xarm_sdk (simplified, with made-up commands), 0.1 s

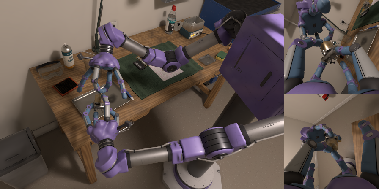R 711 -179 296, 28 69 -67, -56 -45 -70, 3, tips 0 -11 164, 116 0 176, 0 11 164, -116 0 177. L 727 -131 256, -4 -100 0, -95 4 -32, 38, tips 0 27 176, 60 0 179, -2 -30 178, -59 0 178. Camera 782 438 993, -27 -61 -75, -95 30 10
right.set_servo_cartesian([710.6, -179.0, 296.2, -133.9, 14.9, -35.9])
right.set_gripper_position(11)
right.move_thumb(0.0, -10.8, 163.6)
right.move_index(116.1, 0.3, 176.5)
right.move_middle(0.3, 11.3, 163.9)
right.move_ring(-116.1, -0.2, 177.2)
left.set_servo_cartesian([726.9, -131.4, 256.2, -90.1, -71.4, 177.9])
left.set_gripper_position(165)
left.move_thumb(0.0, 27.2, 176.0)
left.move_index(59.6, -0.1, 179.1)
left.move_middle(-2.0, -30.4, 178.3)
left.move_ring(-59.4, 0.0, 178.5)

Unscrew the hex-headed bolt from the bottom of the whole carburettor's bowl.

right.set_servo_cartesian([710.5, -179.1, 296.3, -134.0, 15.0, -36.1])
right.set_gripper_position(0)
right.move_thumb(0.0, 10.8, 142.0)
right.move_index(116.1, 0.3, 176.4)
right.move_middle(0.3, -20.5, 130.7)
right.move_ring(-116.0, -0.2, 177.3)
left.set_servo_cartesian([727.1, -129.4, 255.0, -90.1, -71.5, 177.9])
left.set_gripper_position(100)
left.move_thumb(0.0, -0.7, 160.0)
left.move_index(59.4, -0.1, 179.1)
left.move_middle(-1.2, 21.1, 134.6)
left.move_ring(-59.4, 0.0, 178.4)
